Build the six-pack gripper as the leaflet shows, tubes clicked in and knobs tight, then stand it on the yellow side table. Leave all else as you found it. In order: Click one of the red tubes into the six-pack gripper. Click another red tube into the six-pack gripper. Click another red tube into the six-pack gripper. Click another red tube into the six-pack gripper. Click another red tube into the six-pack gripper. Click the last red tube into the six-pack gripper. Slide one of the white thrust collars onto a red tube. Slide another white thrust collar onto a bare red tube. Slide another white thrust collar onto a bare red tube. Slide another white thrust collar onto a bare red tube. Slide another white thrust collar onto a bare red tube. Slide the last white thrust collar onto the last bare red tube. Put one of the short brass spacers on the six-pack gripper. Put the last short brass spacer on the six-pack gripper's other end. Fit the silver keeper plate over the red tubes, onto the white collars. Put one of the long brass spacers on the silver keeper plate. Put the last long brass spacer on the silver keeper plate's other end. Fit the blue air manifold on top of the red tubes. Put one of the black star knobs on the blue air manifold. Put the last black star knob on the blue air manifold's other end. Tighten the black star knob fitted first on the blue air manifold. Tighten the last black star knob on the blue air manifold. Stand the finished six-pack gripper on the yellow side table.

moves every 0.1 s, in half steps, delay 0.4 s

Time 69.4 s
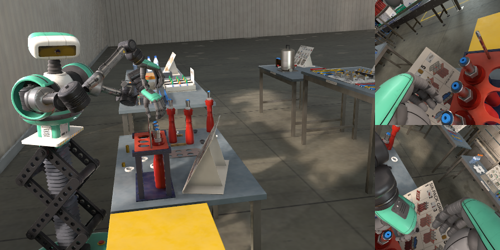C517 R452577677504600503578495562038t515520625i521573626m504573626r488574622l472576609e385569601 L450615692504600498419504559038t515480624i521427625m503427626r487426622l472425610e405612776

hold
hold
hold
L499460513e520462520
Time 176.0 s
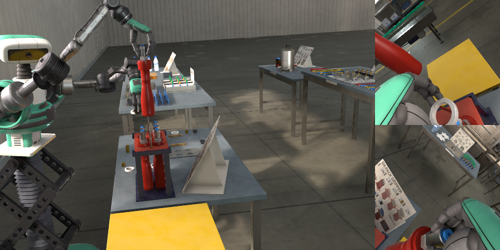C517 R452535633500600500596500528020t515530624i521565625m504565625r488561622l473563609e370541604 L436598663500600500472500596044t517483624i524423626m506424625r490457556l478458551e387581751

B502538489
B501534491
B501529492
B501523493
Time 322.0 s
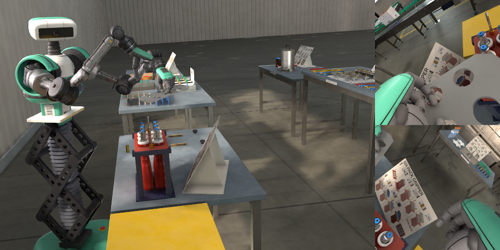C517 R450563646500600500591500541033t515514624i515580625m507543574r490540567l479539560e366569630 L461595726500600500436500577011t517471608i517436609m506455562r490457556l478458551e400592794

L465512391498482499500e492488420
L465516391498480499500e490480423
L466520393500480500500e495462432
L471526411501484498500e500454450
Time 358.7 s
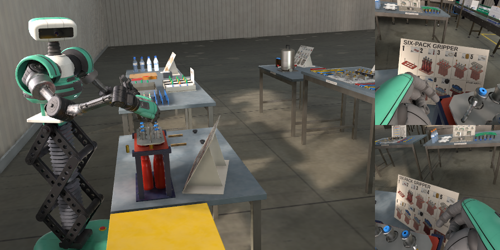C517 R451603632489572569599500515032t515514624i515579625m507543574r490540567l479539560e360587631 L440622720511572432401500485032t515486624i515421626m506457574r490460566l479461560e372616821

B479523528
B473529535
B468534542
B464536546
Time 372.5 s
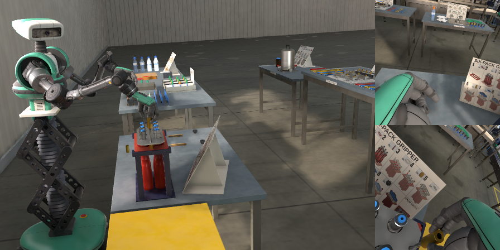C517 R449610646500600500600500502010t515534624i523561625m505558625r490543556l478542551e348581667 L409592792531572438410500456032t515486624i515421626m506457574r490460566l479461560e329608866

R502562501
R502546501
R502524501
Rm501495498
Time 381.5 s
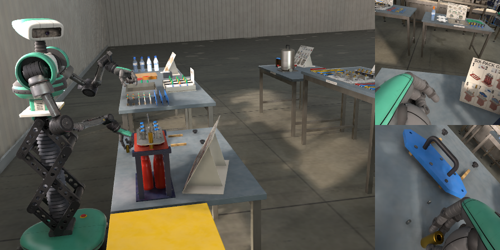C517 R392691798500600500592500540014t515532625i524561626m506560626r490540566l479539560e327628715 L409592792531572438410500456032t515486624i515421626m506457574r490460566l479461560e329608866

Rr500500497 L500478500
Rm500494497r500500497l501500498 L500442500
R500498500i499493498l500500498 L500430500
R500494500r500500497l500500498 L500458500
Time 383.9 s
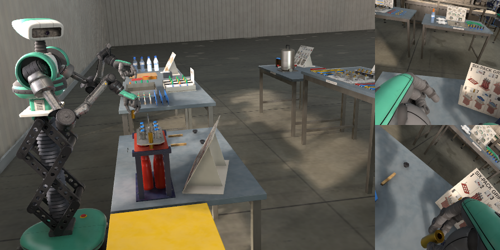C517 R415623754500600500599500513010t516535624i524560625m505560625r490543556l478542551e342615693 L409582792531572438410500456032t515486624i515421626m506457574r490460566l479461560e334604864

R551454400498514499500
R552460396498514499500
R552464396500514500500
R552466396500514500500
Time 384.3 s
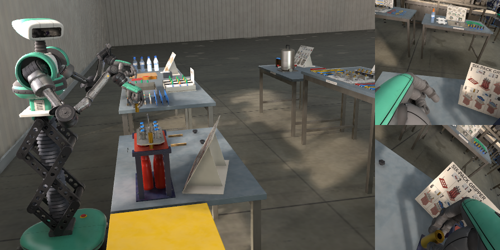C517 R425611735500600501600500504010t516535624i524560625m505560625r490543556l478542551e345608688 L409582792531572438410500456032t515486624i515421626m506457574r490460566l479461560e334604864

R547478409500512500500
R535504430498510499500
R521518457
R508514482
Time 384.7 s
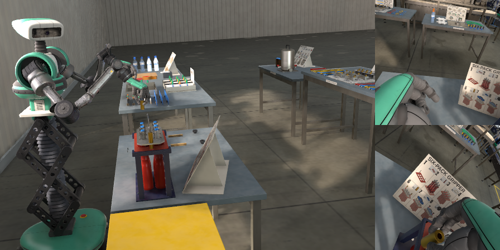C517 R435604714499600500600501494010t516535624i524560625m505560625r490543556l478542551e348602683 L409582792531572438410500456032t515486624i515421626m506457574r490460566l479461560e334604864

R502502496
hold
Rt500515495i498491497m500492496
hold
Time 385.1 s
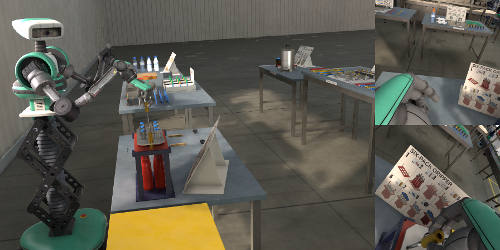C517 R440606704499600500599501489010t516535624i524560625m505560625r490543556l478542551e348600681 L409582792531572438410500456032t515486624i515421626m506457574r490460566l479461560e334604864

hold
hold
R499498502
hold
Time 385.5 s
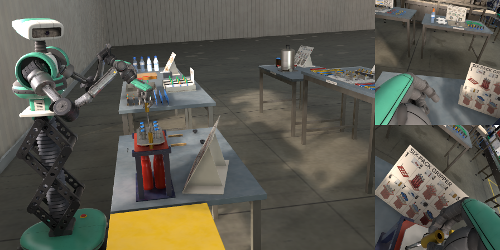C517 R440605704500600500599500489010t515535624i524560625m505560625r490543556l478542551e348600681 L409582792531572438410500456032t515486624i515421626m506457574r490460566l479461560e334604864

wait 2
R501508503
R503518503
R501524503
R499520502
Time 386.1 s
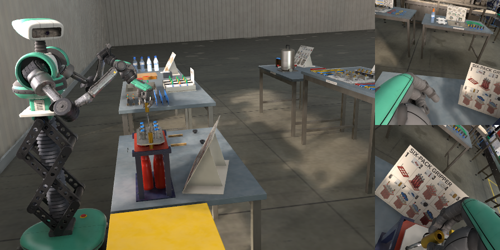C517 R440605704500600499599500489010t515535624i524560625m505559625r490543556l478542551e348600681 L409582792531572438410500456032t515486624i515421626m506457574r490460566l479461560e334604864

R499516502
R500514500502500501500
hold
R500498500
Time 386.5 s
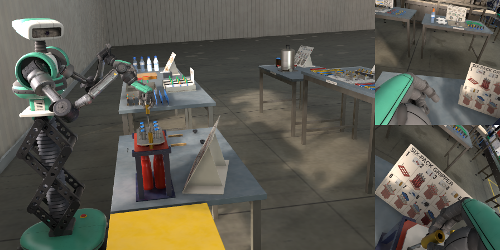C517 R441608704500600500599500489010t515535624i524560625m505559625r490543556l478542551e348601681 L409582792531572438410500456032t515486624i515421626m506457574r490460566l479461560e334604864

hold
R500510500
R500530500
R500554500
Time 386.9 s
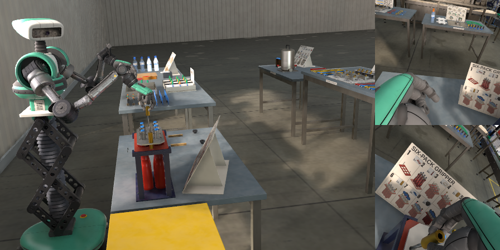C517 R441610705500600500599500489010t515535624i524560625m505560625r490543556l478542551e347602681 L409582792531572438410500456032t515486624i515421626m506457574r490460566l479461560e334604864

R502568501
R503568499
R503556499
R503536499
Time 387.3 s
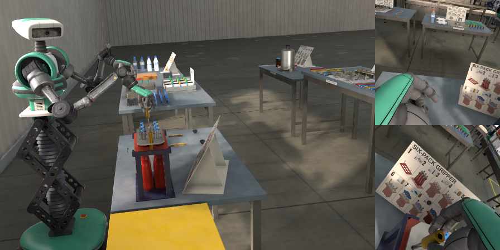C517 R440615705500600500599500489010t515534624i524559625m505559625r490543556l478542551e345604681 L408582792531572438410500456032t515486624i515421626m506457574r490460566l479461560e334604864

R503518499
hold
hold
hold
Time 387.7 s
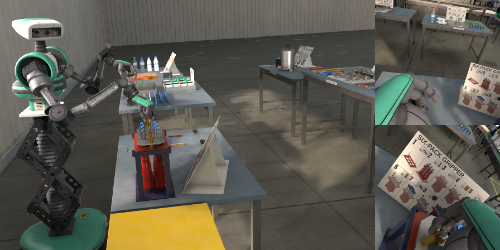C517 R440626705500600500599500489010t514534624i524559625m505559624r490543556l478542551e341607681 L408582792531572438410500456032t515486624i515421626m506457574r490460566l479461560e334604864

Rt501509498i499496499m500497499
Rt500501500i500501500m500500501
Rt500499500m500501500
Rt500499500i500502500m500502500
R500504500t500499499i500502500m500503499
Rt500498499i500503500m500503500
Rt501492499i500509500m500509500r500498504l500499503
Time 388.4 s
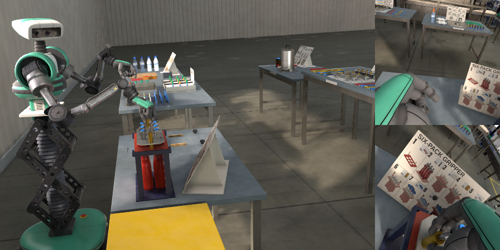C517 R441627705501600500599500489012t514532625i524559625m505559625r490543556l478542551e341608681 L408582792531572438410500456032t515486624i515421626m506457574r490460566l479461560e334604864

Rt501492500m501508501r500499503
Rt501494500r500498507l501498506
Rt500499501m501503501r500500504l500499503
R500484500i500501500r500500504l500500503
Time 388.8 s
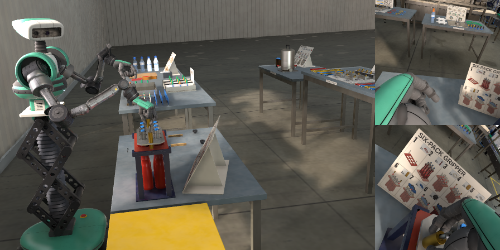C517 R441628705500600500599500489018t514529624i524562625m505562624r490543556l478542551e341608681 L409582792531572438410500456032t515486624i515421626m506457574r490460566l479461560e334604864

R500458500t500501500r500500502l500500502
R498430499r500500502
R498412499
R498422499r500499501l501500501
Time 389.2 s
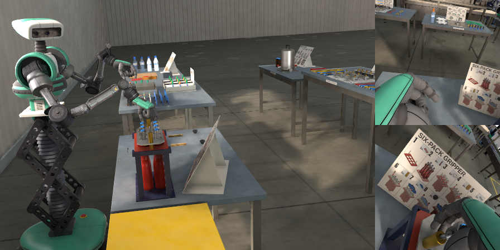C517 R441628705500600500599500489032t515523624i524569625m506569625r490541562l478540556e341608681 L409582792531572438410500456032t515486624i515421626m506457574r490460566l479461560e334604864

R500456500r500499501
hold
R500500500r500499501l500499501
Rr500500501
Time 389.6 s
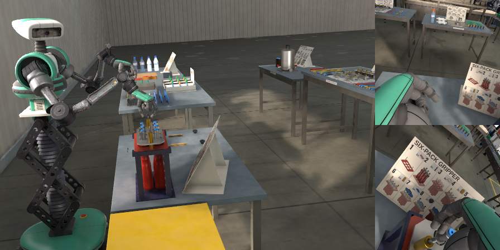C517 R441616705500600500599500489032t515524624i524570625m506570625r490541564l478540558e344605681 L409582792531572438410500456032t515486624i515421626m506457574r490460566l479461560e334604864

hold
Lt500503500i500496500m500500504r500500501
Lt500511501i502487501m499497521r500502512l500501504
Lt500520501i504479500m498475543r499492537l500499525
Lt500523499i505479499m498451545r497459554l497476546
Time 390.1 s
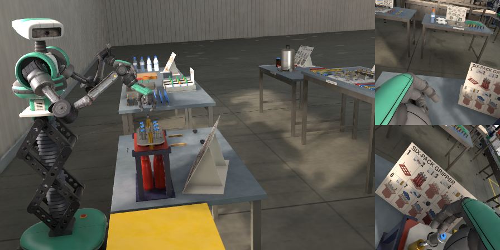C517 R441611705500600500599500489032t515524624i524570625m506570625r490540566l479539560e347603681 L409582792531572438410500456032t515486624i515421626m506457574r490460566l479461560e334604864

Li504486497m499442529r498436542l492442540
Lt500508498r499442519l492437518
Li501497499m500480500l496460499
Lr500488498l500486495
L501504503502500501500t500498501i500501501m500503500r500500499l501508503
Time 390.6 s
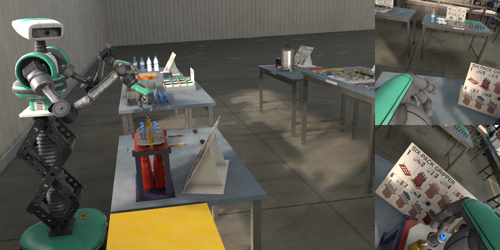C517 R441611705500600500599500489032t515524624i524570625m506570625r490540566l479539560e347603681 L409582792531572438410500456081t515507624i519398625m504425622r488441615l478453597e334604864

L512534518512504503500t500492501i500508500m500510500r500508499
L526566535519508506500t500489501i500512500m500513500r500511500l500511503
L532586547525510509500t500487501i500512500m500512500r500511500l499510501
L533590549525510507500i500511500m500512500r500512500l499508499e477496532
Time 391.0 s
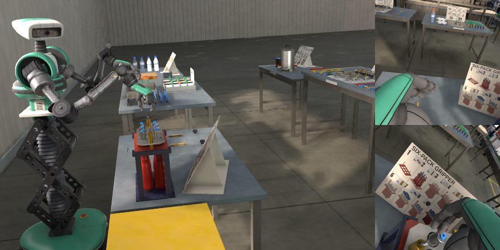C517 R441611705500600500599500489032t515524624i524570625m506570625r490540566l479539560e347603681 L409582792531572438410500456096t515512623i521396625m504395625r488394622l472400605e334604864

L533590549527510508500i500513500m500512500r500511500
L533590549527510508500t500497498i500512500m500512500r500511500l500500499
L531588549527510508500t500493499i500505500m500505500r500510500l500501500
L531588549525510507500t500490500i500504500m500505500r500505500l500501500
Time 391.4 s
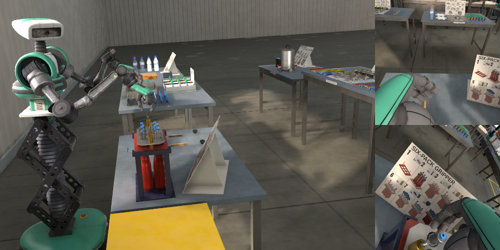C517 R441611705500600500599500489032t515524624i524570625m506570625r490540566l479539560e347603681 L413595799524581446408502461075t515499626i521409625m504409625r488407622l473418611e330604869

L532588547525510507500t500489500r500504500l500501500
L532590547525510507500t500497500i500504500
L532590547527508508500i500501500
L532590547527510508500t500500499
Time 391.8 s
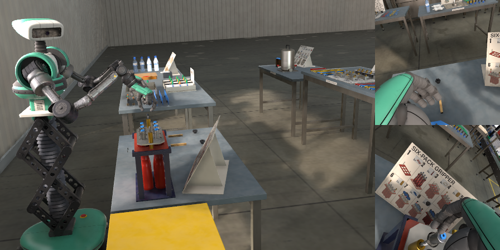C517 R441611705500600500599500489032t515524624i524570625m506570625r490540566l479539560e347603681 L419614809516591461405503468056t515492624i521421625m504421625r488421622l472421609e328603872

L532588547527510508500t500492500i500503500m500502500
L534588548525510507500t500497500i501500500m500501500e516496488
L533590545525508507500t500496500i500501500e518498484
L529590543524508506500t500501500i500498500m500499500e519500478
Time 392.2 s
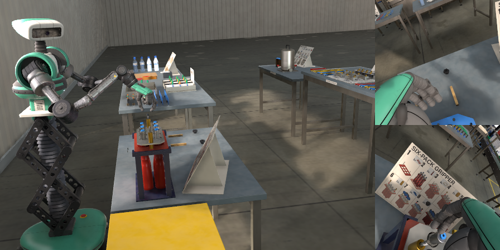C517 R441611705500600500599500489032t515524624i524570625m506570625r490540566l479539560e347603681 L426632819508597477403502476048t515487624i520424625m504423625r488423622l472421609e328603871

L520582529516506503500
L511568516511504500500
L503544503
hold
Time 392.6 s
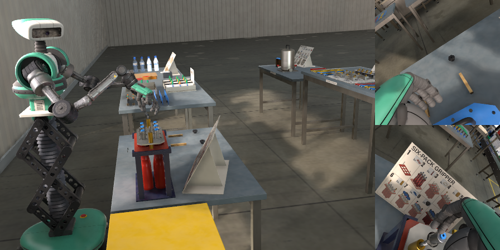C517 R441611705500600500599500489032t515524624i524570625m506570625r490540566l479539560e347603681 L432651829501600494402500483042t515482624i521425625m504425625r488423622l472421609e332603868

hold
hold
hold
hold
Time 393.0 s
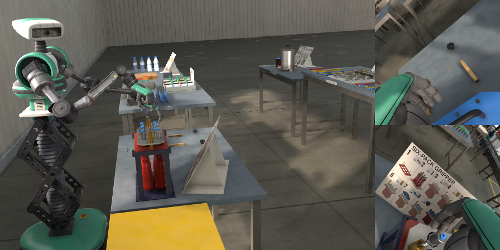C517 R441611705500600500599500489032t515524624i524570625m506570625r490540566l479539560e347603681 L434662833500600501401500485044t515482624i521424625m504424625r488423622l472421609e333604865

hold
L499498497
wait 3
L499534508
L495566515
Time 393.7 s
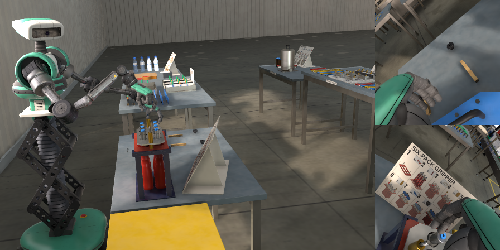C517 R441611705500600500599500489032t515524624i524570625m506570625r490540566l479539560e347603681 L434662833500600501401500485044t515482624i521424625m504424625r488423622l472421609e333605865

L495578515
L499564508
L499548502
L498538499
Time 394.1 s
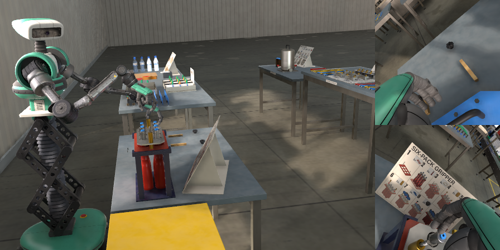C517 R441611705500600500599500489032t515524624i524570625m506570625r490540566l479539560e347603681 L434666833500600501401500485044t515483624i521424625m504424625r488423622l472421609e332605864

L500520500
hold
L499500502
hold
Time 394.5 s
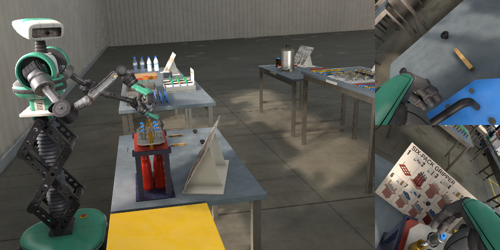C517 R441611705500600500599500489032t515524624i524570625m506570625r490540566l479539560e347603681 L433679835500600501401500485044t515483624i521424625m504424625r488423622l472421609e332609860

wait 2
Lt500497500i500503500m500503500r500503500l500503500
Lt500495500i500505500m500505500r500506500l500505500
Ll500505500
Lt500496500i500505500m500505500r500506500l500505500
Lt500496500i500505500m500505500r500506500l500505500
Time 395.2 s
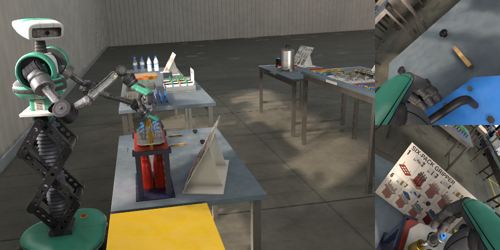C517 R441611705500600500599500489032t515524624i524570625m506570625r490540566l479539560e347603681 L433680835500600501401500485043t515482624i521424625m504424625r488423622l472422609e332609859

Lt500496500i500505500m500505500r500506500l500505500
Lt500496500i500505500m500505500r500506500l500505500
Lt500496500i500505500m500505500r500506500l500505500
Lt500496500i500505500m500505500r500506500l500505500
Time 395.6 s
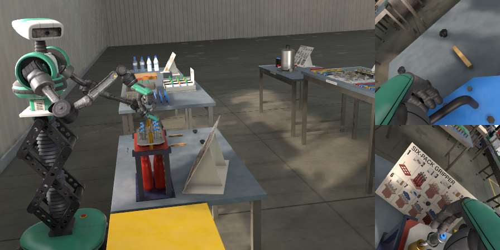C517 R441611705500600500599500489032t515524624i524570625m506570625r490540566l479539560e347603681 L433680835500600501401500485031t515477624i521431625m504431625r488431622l472428609e332609859

Lt500496500i500505500m500505500r500506500l500505500
Lt500495500i500505500m500505500r500506500l501505500
Lt500495500i500505500m500505500r500506500l501505500
Lt500495500i500505500m500505500r500501499l500505500
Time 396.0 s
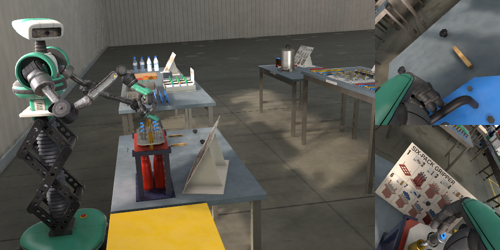C517 R441611705500600500599500489032t515524624i524570625m506570625r490540566l479539560e347603681 L433680835500600501401500485021t515472624i521437625m504437625r488438622l472435609e332609859

Lt500495500i500506500m500505500l500505500
Lt500500499i500503500m500503500l500505500
Lt500493498i500504498m500501499r500502499l500504500
Lt501486496i500507497m500503498r500501499
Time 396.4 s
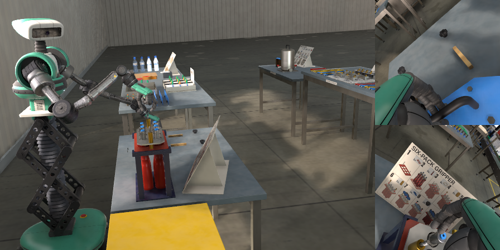C517 R441611705500600500599500489032t515524624i524570625m506570625r490540566l479539560e347603681 L433680835500600501401500485011t515468625i521442626m504442625r488443623l473441609e332609859

Lt502481494i500509496m500504497r500502499
hold
Lt501482494i499510496m500505498l500502500
Lt501483494
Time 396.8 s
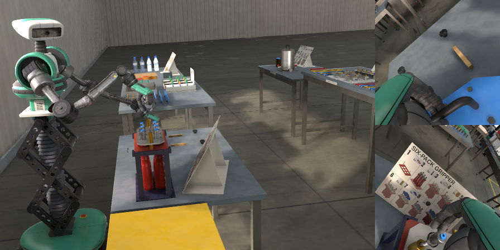C517 R441611705500600500599500489032t515524624i524570625m506570625r490540566l479539560e347603681 L433680835500600501401500485008t515467624i521444626m504443625r488443621l472446609e332609859

hold
R500492500
R500460500 L500492500
R498430499 L500482500
R498440499 L497456501
R497474501 L491434500e492484538
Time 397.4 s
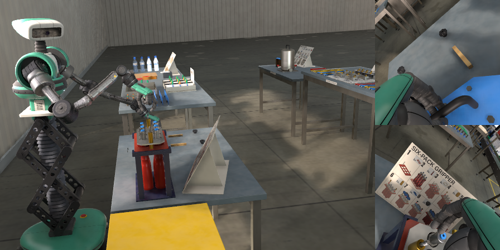C517 R441610705500600500599500489032t515524624i524570625m506570625r490540566l479539560e347602681 L433681835500600501401500485006t515465624i521444625m504444625r488442621l472448609e332609859

L460426502498506499500e469484561
L424436504499512502500e445488576
L399444506499514502500e428486580
L393450505499514502500e427480577
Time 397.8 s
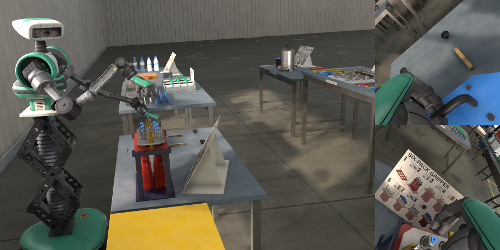C517 R441601705500600500599500489032t515524624i524570625m506570625r490540566l479539560e350599682 L433676835500600501401500485007t515465624i521444625m504444625r488443621l472448609e331608861

L393452505499516502500
L394454503499516502500
L395452504499516502500
L395452504499516502500
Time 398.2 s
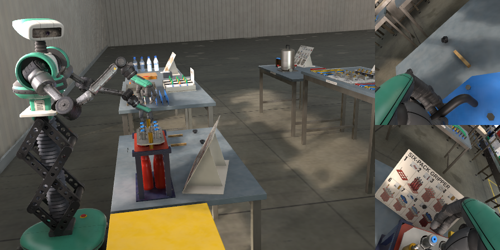C517 R441601705500600500599500489032t515524624i524570625m506570625r490540566l479539560e351599682 L416662836501600500400501493006t516465624i521444625m504444625r488443621l472448609e318605878

R498498499 L395454506499516502500
L401456507499514502500
L435470504499510502500
hold
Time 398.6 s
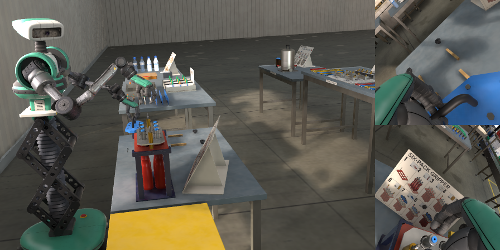C517 R441601705500600500599500489032t515524624i524570625m506570625r490540566l479539560e351599682 L395653837501600500400501504006t516465624i521444625m504444625r488443621l472448609e304597891

L498496499
Lm501506497r500501500
hold
hold
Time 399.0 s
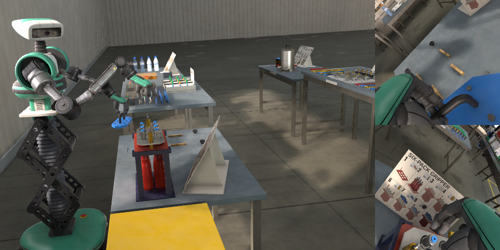C517 R440600705500600500599500489032t515524624i524570625m506570625r490540566l479539560e350599682 L381648837501600500401501511006t516465624i521444625m504444625r488443621l472448609e295587897

hold
R496498498 L497496501
L497498501
hold
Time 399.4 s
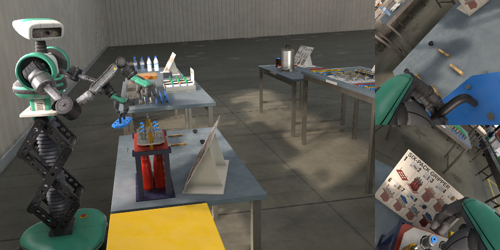C517 R441601705500600500599500489032t515524624i524570625m506570625r490540566l479539560e351599682 L382648837500600500401500511006t516465624i521444625m505444625r487443621l472448609e295587897

hold
hold
B500498497
B500491488
